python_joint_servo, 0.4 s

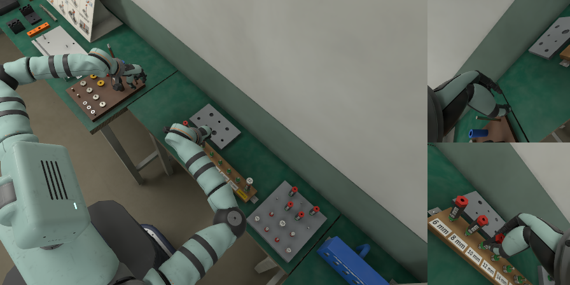R joints 85 22 -65 89 73 -108 116, 553 58 885, 1 1 -100, 100 0 1, 4, tips 13 27 104, 14 50 104, 6 38 53. L joints 51 96 -38 114 92 -67 60, 519 378 953, 0 0 -100, -100 1 0, 17, tips 13 -19 104, 13 -60 106, 5 -37 62. Torso joints 190. Base. Camera 245 -326 1836, 31 33 -89, 72 -69 0
right.servo_j([1.487, 0.377, -1.142, 1.559, 1.274, -1.891, 2.017])
right.gripper.move(0.004)
right.move_thumb(0.013, 0.027, 0.104)
right.move_index(0.014, 0.050, 0.104)
right.move_middle(0.006, 0.038, 0.053)
left.servo_j([0.885, 1.671, -0.657, 1.983, 1.604, -1.165, 1.039])
left.gripper.move(0.017)
left.move_thumb(0.013, -0.019, 0.104)
left.move_index(0.013, -0.060, 0.106)
left.move_middle(0.005, -0.037, 0.062)
torso.move(0.190)
base.move(0.000, 0.000, 0.000)

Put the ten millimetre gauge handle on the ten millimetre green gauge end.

right.servo_j([1.468, 0.367, -1.156, 1.540, 1.243, -1.861, 2.002])
right.gripper.move(0.000)
right.move_thumb(0.015, 0.049, 0.095)
right.move_index(0.017, 0.030, 0.095)
left.servo_j([0.889, 1.664, -0.659, 1.975, 1.606, -1.171, 1.036])
